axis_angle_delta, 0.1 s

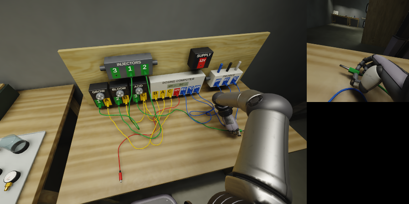R 347 -512 21, -20 -58 -79, -94 34 0, 3, tips 14 28 90, 16 49 92, 5 37 54, -8 36 48. Base. Head -12 48. Camera 128 -19 603, 66 -14 -74, -21 -98 0

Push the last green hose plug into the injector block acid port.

position: -1.0 3.0 1.3; gripper: 0.0; thumb: 0.2 1.2 -0.6; index: 0.1 -1.3 -0.8; middle: 0.0 0.0 0.0; ring: 0.0 0.0 -0.1
